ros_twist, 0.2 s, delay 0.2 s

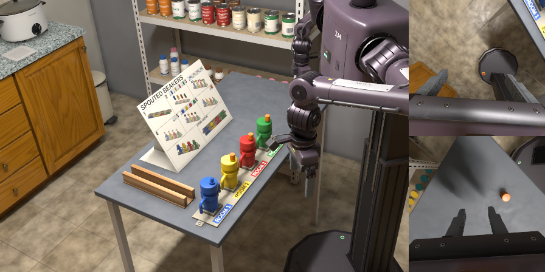R 24 -537 63, 0 -1 -100, -2 100 -1, 42. L 342 313 298, 0 0 -100, 0 -100 0, 110. Base. Camera 726 1274 1183, -11 -81 -58, -98 19 -8

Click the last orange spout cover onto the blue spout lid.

right_twist: {linear: {x: -0.001, y: 0.003, z: 0.001}, angular: {x: -0.01, y: 0.00, z: 0.00}}
right_gripper: {position: 0.042}
left_twist: {linear: {x: 0.001, y: 0.004, z: -0.001}, angular: {x: 0.00, y: 0.00, z: 0.00}}
left_gripper: {position: 0.110}
cmd_vel: {linear: {x: 0.019, y: 0.124}, angular: {z: -0.09}}
